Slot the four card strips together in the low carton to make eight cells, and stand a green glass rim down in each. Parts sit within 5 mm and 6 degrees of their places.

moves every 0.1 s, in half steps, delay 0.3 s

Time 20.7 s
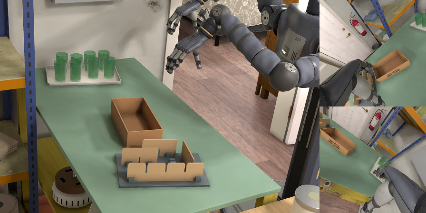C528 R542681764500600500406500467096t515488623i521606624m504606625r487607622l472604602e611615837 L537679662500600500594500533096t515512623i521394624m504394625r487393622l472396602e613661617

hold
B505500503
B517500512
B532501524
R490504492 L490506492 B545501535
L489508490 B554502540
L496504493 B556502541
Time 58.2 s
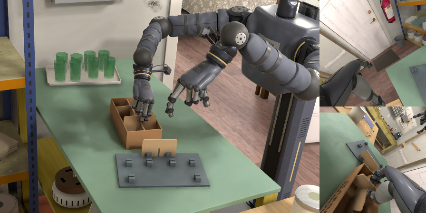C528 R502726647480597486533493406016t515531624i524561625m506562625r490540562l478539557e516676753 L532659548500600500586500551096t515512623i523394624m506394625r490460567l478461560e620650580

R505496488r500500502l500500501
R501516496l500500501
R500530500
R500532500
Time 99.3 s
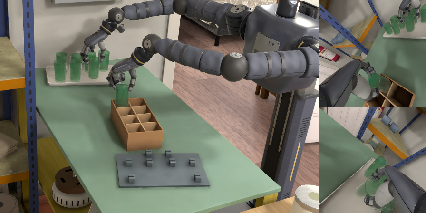C528 R446726770500600500411500455047t515514625i524576625m506576625r490541565l479539559e540666811 L483713679501600501598499478039t516481624i524426625m506426625r490457556l478458551e575663631

R503398497 L502530500
R505400495497502497500r500500497l500500498 L501512498
R507416488494504491500r500500497l500500498 Lt501485497i499509499m500507499
R510446475487508483500 Lt500495499i500503499m500502499
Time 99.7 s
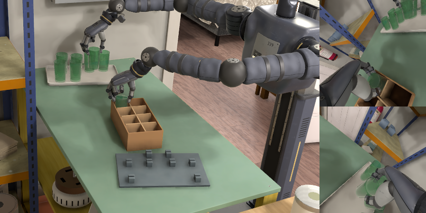C528 R446712770500600500411500455045t515516624i524576625m506575625r490540561l479540555e541663812 L483725679501600501598499478040t516480624i524426625m506426625r490457556l478458551e575668632

R516470465482510476500 L500500498t500501500i500499500m500499500
R520484462477512473500r499501498l500501498 Lt500502500i500498500m500498500
R521488460476512471500 L500494498t500503500i500497500m500496500
R521490460476512471500 L500472500t500504500i500496500m500495500
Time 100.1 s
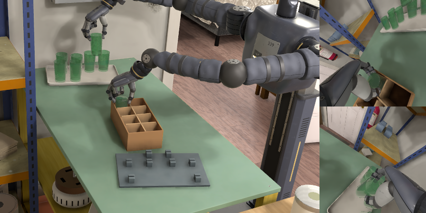C528 R449696765511599491409506459045t515516624i524576625m506575625r491540558l479540553e538661809 L483726679501600501598499478042t516482624i524425625m506426625r490457556l478458551e575669632

R523490459476512471500r500501499l500501499 L500448500502498500500t500506500i500494500m500494500r500502503l500501504
R523490461476514471500 L504442501511494501500t499504500i500496500r500503504l500501503
R523490459476514471500 L507450504523490501500r500501505l501502506
R523490459476514471500r500502499 L507462504531486501500r500501503l500500503
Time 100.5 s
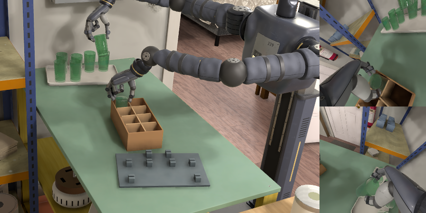C528 R454694757528592474408518465045t515516624i524576625m506575625r490541557l479541551e536661807 L483722679501600501598499479049t516485624i524421625m506421625r490457556l478458551e575668632

R523490459476512471500 L507474504533484502500l500500503
R523490459476512471500e495498497 L507478504535482502500r500500502l500500502
R523492459476512471500 L508478506535482502500r500500502
R523490461476514471500 L510478506535482502500r500500502e515514468
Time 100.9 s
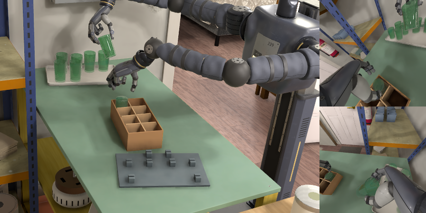C528 R460691747545576453411534470045t515516624i524576625m506575625r490543556l478542551e534662805 L484712681499598521599504489056t515489624i524418625m506418625r490460562l478460556e577666624

R525492461476514471500 L510478506535484502500r500500502l501500501e519514467
R525492461476512471500 L510478506537484501500r500500502
R525494459476512471500 L510480506537482501500r500500502
R525492459476514471500 L508480506535482502500l500501501
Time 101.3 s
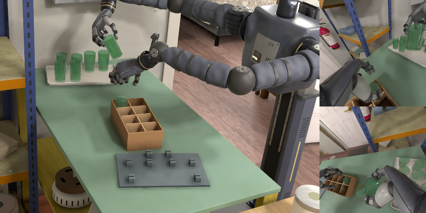C528 R466688737554555436417548472045t515516624i524576625m506575625r490543555l478542551e534663805 L486706683493589545600506503056t515489624i524418625m506418625r490460564l478460558e581669617

R525492461476514471500 L508480508535484502500
R527492460476512471500 L510478508535484502500
R527494458476512471500 L510480508535482502500
R527494458477512473500 L510482508535482502500
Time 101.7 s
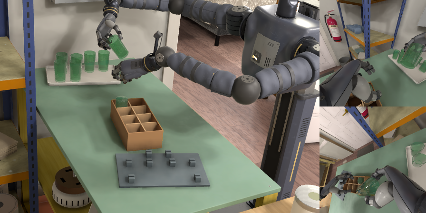C528 R470686729556534425425559470045t515516624i524576625m506575625r490543555l478542551e535664806 L487702685486576564599505516056t515489624i524418625m506418625r490460566l479461559e584674613

R523494461479512474500 L511480510535484502500
R518494473485510481500 L510480508535484502500
R511496485491506490500 L508480508535482502500
R505498495 L509482510535482502500
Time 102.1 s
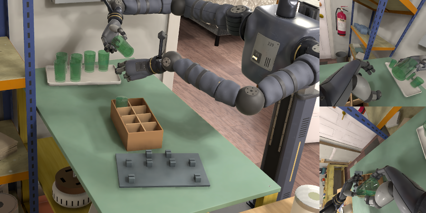C528 R476684719553506415436569465045t515516624i524576625m506575625r490543555l478542551e537666808 L489696688474554580595499531056t515489624i524418625m506418625r490460566l479461560e589684609

R502500500500500498500 L510482514535484502500e517556518
L509482512535484502500
R500500500 L511480512535482502500
L511482512535482502500
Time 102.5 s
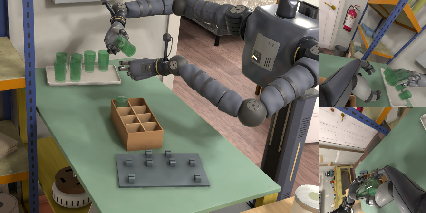C528 R478683717551500414439570464045t515516624i524576625m506575625r490543555l478542551e538666809 L490692690464534587591492541056t515489624i524418625m506418625r490460566l479461560e592693611

L509482512535482502500
L507484511532484503500
L506486509525488502500
L503492505515494501500
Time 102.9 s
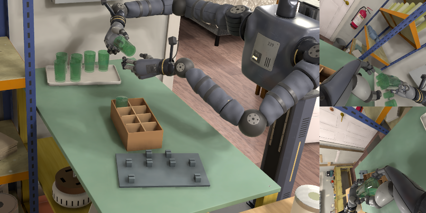C528 R478683717551500414439571464045t515516624i524576625m506575625r490543555l478542551e538666809 L492686693451508587585479549056t515489624i524418625m506418625r490460566l479461560e597710621

L502498501
hold
Rt503521496
hold
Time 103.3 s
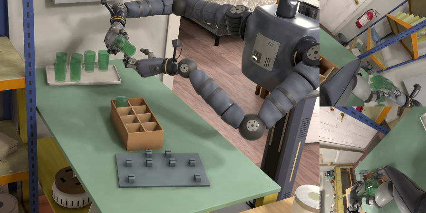C528 R478683717551500414439571464045t515516624i524576625m506575625r490543555l478542551e538666809 L492684694446497584582474551056t515489624i524418625m506418625r490460566l479461560e599716628

hold
L494498510e492492500
L486498520e484484504
L481498530500502502500e477478508
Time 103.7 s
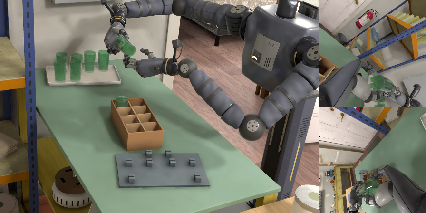C528 R478683717551500414439571464045t516516624i524576625m506575625r490543555l478542551e538666809 L493684694447497584582474551056t515489624i524418625m506418625r490460566l479461560e599716628

L479498532t500496500i500504500m500504500e475476508
L485498522t500495500i500505500m500505500e480480503
L494498510t500495500i500505500m500505500e489486497
Lt500496500i500505500m500505500e495492495
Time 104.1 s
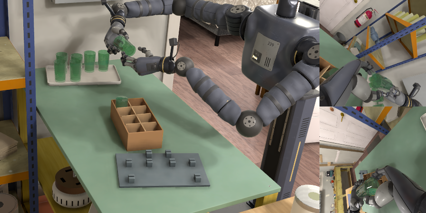C528 R478683717551500414439571464045t516516624i524576625m506575625r490543555l478542551e538666809 L489684699447496585583474550054t515488624i524419625m506419625r490460566l479461560e595712629

L500500500t500496500i500505500m500505500
L500500500t500496500i500505500m500505500
Lt500500499i500501500m500501500
Lt500492499i499503499m500503499r500500499l500500499
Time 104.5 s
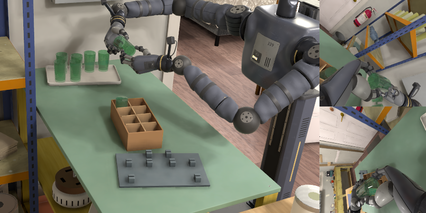C528 R478683717551500414439571464045t516516624i524576625m506575625r490543555l478542551e538666809 L488684700447496585583474550043t515483625i524425625m506425625r490460566l479461560e593710629

Rt501516498i499491499m500493499 Lt501484497i499507499m500506498r500500497l501500497
R500500500t500505500i500497500m500497500 Lt502479496i499510498m500509497
Rt500499500i500501500m500501500 Lr500500497l501499497
Rt500498500i500502500m500502500 Lt502480496i499512498m500511497r500500497l501499497
R499500502t500497500i500503500m500503500 L501500498
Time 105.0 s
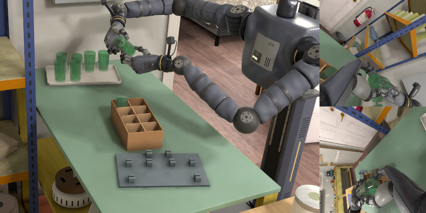C528 R478683717551500414439571464045t516515625i524576626m506575625r490543555l478542551e538666809 L488684701447496585583474550040t515481624i524426625m506426625r490460564l479461558e593710629

R491498515t500496500i500504500m500504500 L506500490r500500497l500500498
R483500531502500501500t500494500i500508500m500509500r500498504l500499504 L512500483498502499500
R480506546514502507500t499496500m500507500l500499503 L510502475486504495500r500499497l500500498
R483512556525504510500r500498507l501498506 L505502470476506494500
R484514562532506513500r500499504l500500503 L501502469469508491500
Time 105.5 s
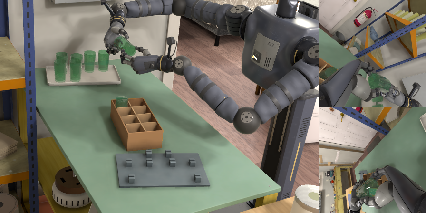C528 R477683718551500414439571464053t516511625i524579626m506579625r490543555l478542551e538666809 L488684700447496585583474550039t515481624i524427625m507427625r490460560l479460554e594710628

R486516561534506514500l500500503 L499502471465510490500m499509498r499499498l500499499e482422445
R486518559536506514500r500500502l500500502 L498502474462510489500e482416451
R486520559536506514500r500500502 L498502474462508489500e483420463
R486520559536506514500r500500502 L497504472464508488500m500509497r500498499l500499499
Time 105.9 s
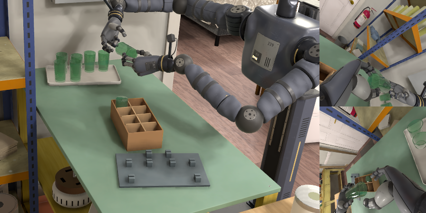C528 R472687731547520414433571480064t515507625i524586626m506586625r490541562l478540556e541664811 L490685693452515586584479550039t515481624i524427625m507427625r490459557l479460552e592697615

R486520559536506514500r500500502l500500501 L497504472464510488500
R486518559536506514500 L498504474462510489500
R487518557537506516500 L498504476462510489500
R487520557537506516500l501499501 L499504478464510488500
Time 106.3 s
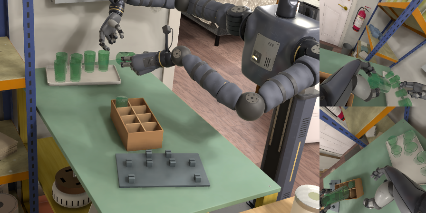C528 R469692745540547421425566502064t515507625i524586626m506586625r490541565l478540558e543662814 L489687687460542581586486550039t515481624i524427625m506427625r490457556l478459551e589682609

R487520557536506514500 L498504476464508488500
R487520557536506514500 L498504476462508489500
R487522557536506514500 L496506476462510489500
R487522557536508514500 L497506478464510488500
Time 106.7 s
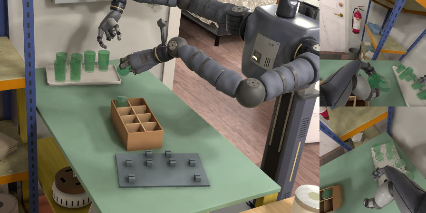C528 R465697758530571436419554522064t515507625i524586626m506586625r490541566l479539559e545661815 L489690682470566569588491546039t515481624i524427625m506427625r490457556l478458551e586670609

R485522555536508514500 L499506478464508488500e486456518
R487522555536506514500 L498506476462508489500e487456522
R487522555536506514500 L496506476462508489500
R487524557539506515500 L497508478462510489500
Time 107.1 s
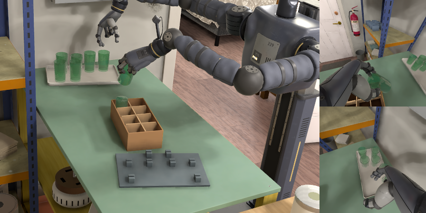C528 R462703771519588456416538539064t515507625i524586626m506586625r490541566l479539560e547661817 L489692676481585550591496542039t515481624i524427625m506427625r490457556l478458551e583661612

R487526555537506516500 L499508480464510488500
R488526550534506514500 L499506478465508490500
R489530546532506511500 L497510478465508490500
R493538529520504507500 L498520484471508491500
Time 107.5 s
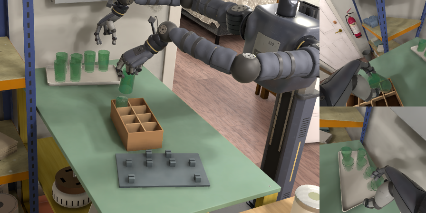C528 R458708783509597478415519549064t515507625i524586626m506586625r490541566l479539560e548660818 L489694671490595528593499537039t515481624i524427625m506427625r490457556l478458551e581656617

R497542511 L500530490480504495500
R500528502 L501528494489502499500
L500520498
L502510500
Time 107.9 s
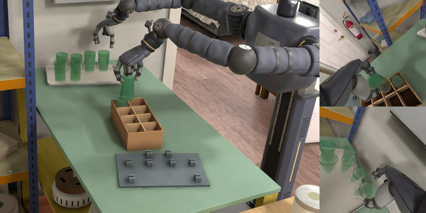C528 R456714793500600499416501555064t515507625i524586626m506586625r490541566l479539560e548661818 L488697666499600504595500531039t515481624i524427625m506427625r490457556l478458551e578652623

hold
hold
hold
R500510500 L500510498502500500500
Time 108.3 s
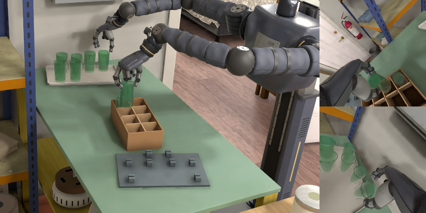C528 R456718793500600500416500555064t515507625i524586626m506586625r490541566l479539560e548661818 L489701665500600500595500530039t515481624i524427625m506427625r490457556l478458551e578654623

R500524500 L501522496504500499500
R501536498 L501530494e501510496
R501540498t500503500i500496500m500496500 L499532496
R500528500t500504500m500495500 L500528498
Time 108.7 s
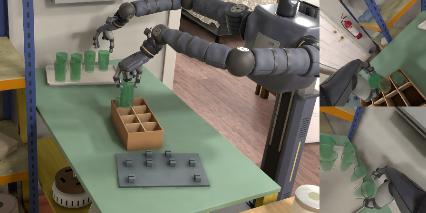C528 R456721793500600500416500555064t515507625i524586626m506586625r490541566l479539560e548661818 L489704664500600501595500530039t515481624i524427625m506427625r490457556l478458551e578656623

R500512502i500495500m500495500 L500522500
Rt500504500i500495500m500495500 L502512500
Ri500495500m500495500
R500498500t500504500i500495500m500495500
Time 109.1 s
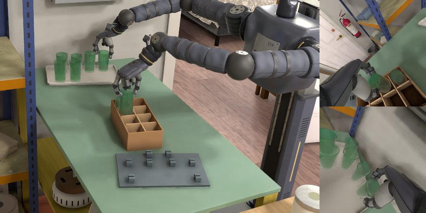C528 R456727793500600499416500555056t515510625i524582626m506581625r490541566l479539560e547663817 L488710664500600501595499530039t515481624i524427625m506427625r490457556l478458551e578658623

Rt500504500i500494500m500495500
Rt500499500i500494500m500499500
Rt500505499i499498499m500498499
Rt501514498i499496499m500495498r500500498l500500498
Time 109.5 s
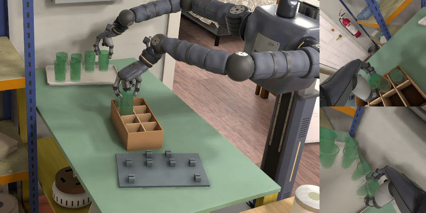C528 R456727793500600500416500555049t515513625i524576626m506576626r490541566l479539560e547663817 L488710664500600501595499530039t515481624i524427625m506427625r490457556l478458551e578658623

Rt501522496i499493498m500491497r500500497
Rt501521497i499491499l501500497
Rt501521496i499489498m500489497r500500497
Rr500500497l501501497
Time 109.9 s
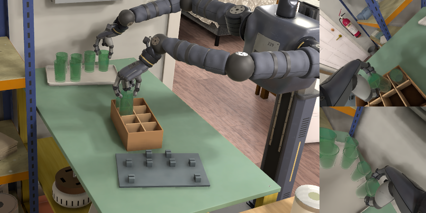C528 R456727793500600500416500555046t515514624i524576625m506575625r490541564l479539558e547663817 L488710664500600501595499530039t515481624i524427625m506427625r490457556l478458551e578658623

hold
R500496500r500500497l500500498 L500508500
R500490500l500500498 L502528500
R500474500r500501497l500500498 L502552500
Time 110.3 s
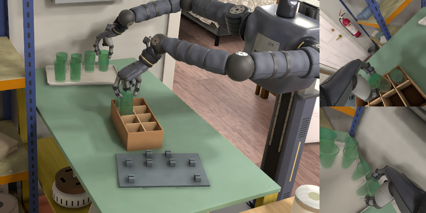C528 R456727793500600500416500555045t515515624i524575625m506575625r490541561l479540555e547663817 L488710664500600501595499530039t515481624i524427625m506427625r490457556l478458551e578658623

R502456500 L502568500e499554504
R502430500r499501498l500501498 L500560500
R502406500 L500542500
R502398493498500499500 L502520500
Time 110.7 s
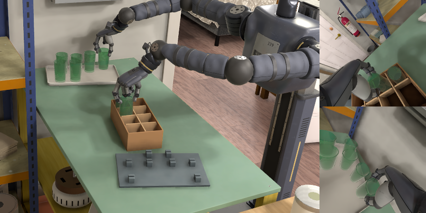C528 R455722793500600499416500555045t515515624i524575625m506575625r491541558l479540553e548662818 L488720664500600501595499530039t515481624i524427625m506427625r490457556l478458551e578665623

R502406483493498498500r500501499l500501499
R504430466484498496500 Lt501489498i499506499m500504499
R506458449473500492500 Lt500499500i500500501m500500501
R507478436467500492500 L500500500t500501500i500498500m500498500
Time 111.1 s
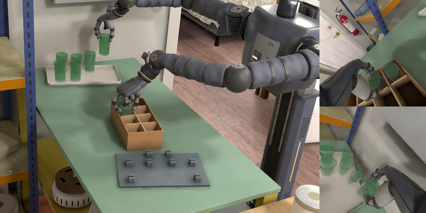C528 R456701792501600497416502554045t515515624i524575625m506575625r490542557l478541551e548660818 L489726664500600501595500530039t515481624i524427625m506428625r490457556l478458551e578669623

R507486428463498491500 L500500500t500502500i500497500m500497500
R508488426461498491500e490494492 L500486500t500503500i500496500m500496500e500500498
R509488428461498491500 L500460500t500507500i500492500m500493500r500501502l500501501e501482496
R509488428461498491500 L498442500508496500500t500505500r500504504l501503503e499468494
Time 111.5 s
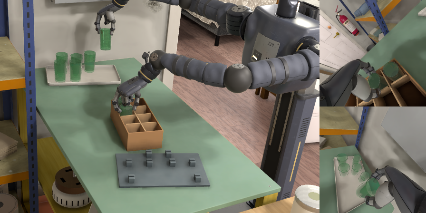C528 R458695780505597478416516552045t515515624i524575625m506575625r490542556l478541551e546660816 L489726664500600501595500530043t515483624i524425626m506426625r490457556l478458551e578669623

R511490427460498489500 L494442501518492500500t500502500i500497500r500501505l501502505
R509490428462498489500 L492456502528490497500r500501503
R509490428463498491500t503521496r500501500 L490468502534488496500i499500500r500499505l500500502
R508492426461500491500 L491476504536486497500l500500503e502500491
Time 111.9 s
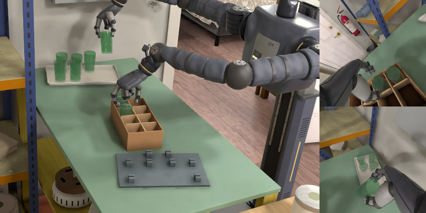C528 R460692761514584448418539542045t515515624i524575625m506575625r490542556l478541551e543660814 L488716665500600508594497533056t515489624i524418626m506419625r490460559l479461554e578665622

R510492425461500491500 L491476506536486497500e505490488
R511490427461498491500 L491474506536486497500r500500502l500500503e505488488
R511490427461498491500 L491476506538486497500e505496488
R508492426463498491500 L491476506538486497500r500501501
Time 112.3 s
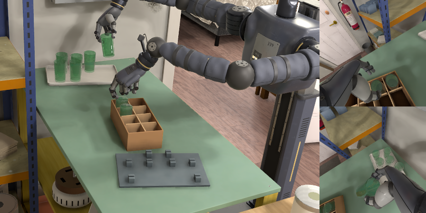C528 R462690744520565427421555528045t516515624i524575625m506575625r490543556l478541551e542661812 L486709667501594533591486540055t515488624i523418626m506418625r490459564l478461558e579664620

R510492425463498491500 L491476504536486497500r500501501l501500501
R510492425461498491500t501521496 L491478506536486497500e506508490
R510494425460500489500 L494478508536486497500
R510494425462500489500 L493478506536486497500
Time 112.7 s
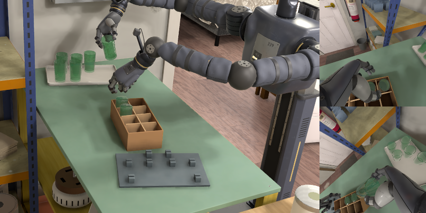C528 R464687727525541412425565509045t516515624i524575625m506575625r490543556l478541551e540663811 L484704669498582558586472543055t515488624i523418626m506418625r490459566l478461559e580665618

R510494423463498491500 L493480506536486497500
R508492434468498494500 L492480508538488497500
R507496453476500496500e491506490 L492478508538488497500
R506496474487500497500e494502493 L494478508536486497500
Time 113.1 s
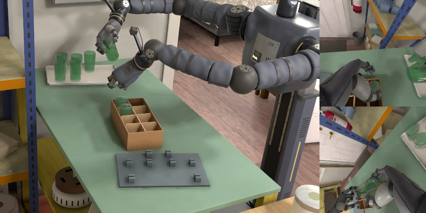C528 R467684711528512405430571489045t516515624i524575625m506575625r490543556l478541551e536667807 L482698671492563577580458542055t515488624i523418626m506418625r490460566l479461560e581668616

L494478510536486497500
L494480510536486497500
R500500502498500500500 L492480510536486497500
L492480510536486497500
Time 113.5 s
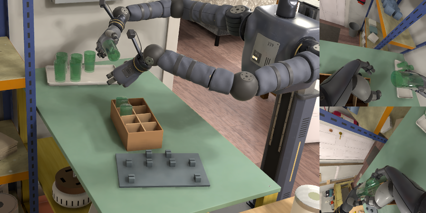C528 R468683704528500404432571480045t516515624i524575625m506575625r490543556l478541551e535668805 L480693674485540591575445536055t515488624i523418626m506418625r490460566l479461560e582673615

R500500500 L493480512536486497500
L495480512536486497500
L494482510534488498500
L496486507524492498500
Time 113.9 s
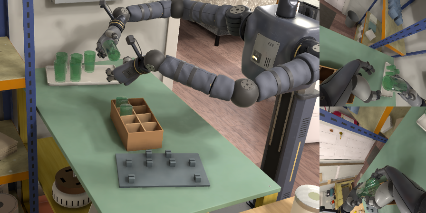C528 R468683704528500404432570480045t516515624i524575625m506575625r490543556l478541551e535669805 L478688676476515596571435528055t515488624i523418626m506418625r490460566l479461560e584679615

L497490505514496499500
hold
hold
hold
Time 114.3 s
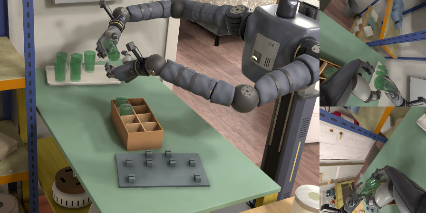C528 R468683704528500404432570480045t516515624i524575625m506575625r490543556l478541551e535669805 L476684678470497595568429520055t515488624i523418626m506418625r490460566l479461560e585683616

L497500511
L494500524e491490513
L490498535e488486517
L489498538t500496500i500503500m500504500e483486523
Rt500520496 L490500527t500495500i500504500m500505500e487486515
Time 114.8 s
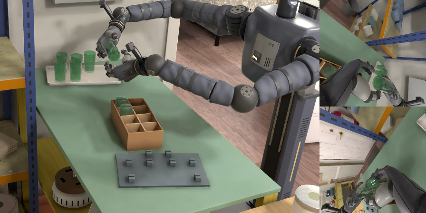C528 R468683704528500404432570480045t516515624i524575625m506575625r490543556l478541551e535668805 L475684680469497595568429519055t515488624i523418626m506418625r490460566l479461560e584683617

L495500512t500495500i500504500m500505500e493486506
Lt500496500i500505500m500505500e498494500
Lt500501500i500506500m500505500
Li500506500m500505500
